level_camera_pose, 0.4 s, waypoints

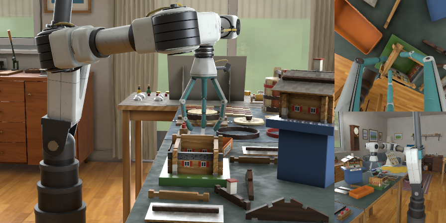R 110 296 1546, 1 100 0, -10 0 -100, 52, tips 0 -16 199, 35 20 199, -35 20 199. Base. Camera 425, 0 16 99, 100 -1 0
R527574636501600500490500400052t500500500i500500500m500500500 B500500500

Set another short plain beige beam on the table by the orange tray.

R523576635501600500490500400052i500501500
